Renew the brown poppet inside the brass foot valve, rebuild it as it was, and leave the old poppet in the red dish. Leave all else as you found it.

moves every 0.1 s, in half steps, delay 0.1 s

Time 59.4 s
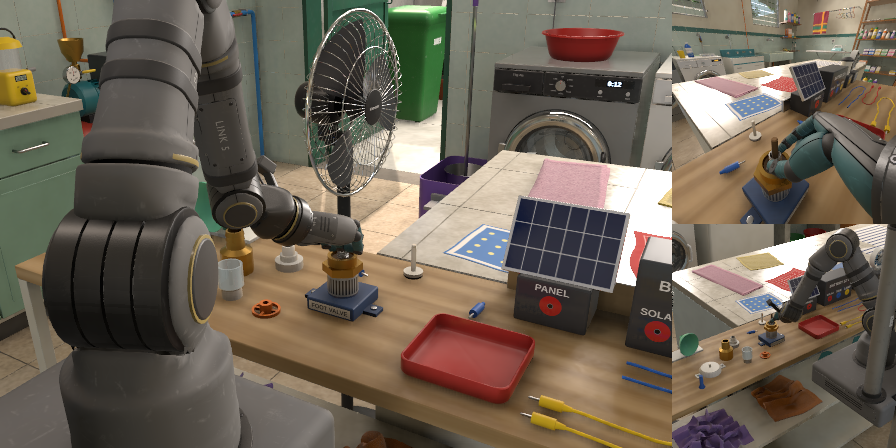C523 R500598464511572569599500485006t513526605i513552606m506537562e466500393

Rt500506498i501494498m500500498
R503492500m500500497
R503478500t500507498i501494498
R503462500m500500497
R501450498
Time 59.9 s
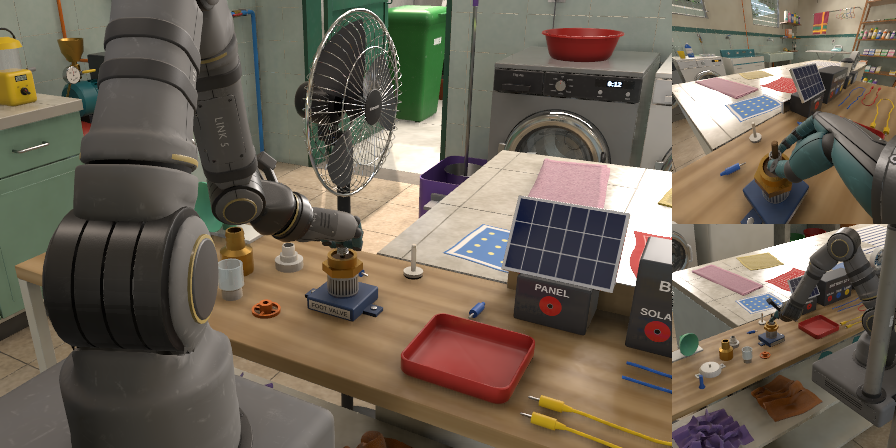C523 R500595464511572569599500485005t513527604i513551605m506537559e466498391

R500444500m500500497
R500444500
R514446500
R537448496m500500498
R565474494
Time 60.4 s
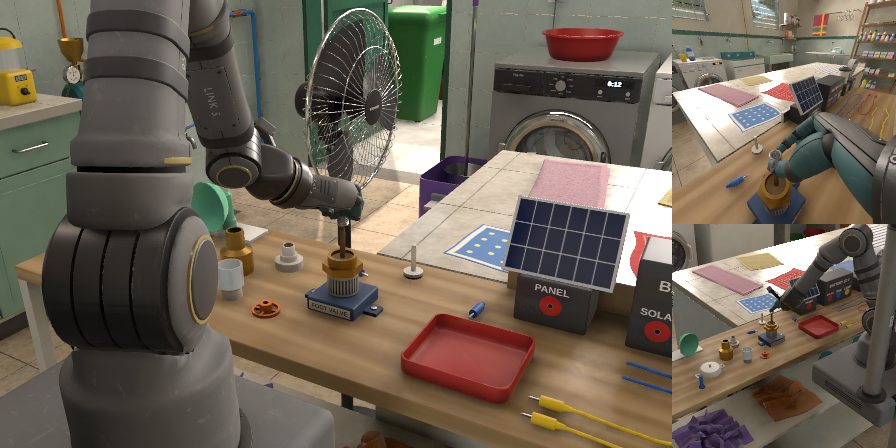C523 R501584464511572569599500485005t513527604i513551605m506537556e465494383

R583524492502496501500
R592574491500494500500
R588608488500492500500
R583620489500492500500
R576622489502492501500
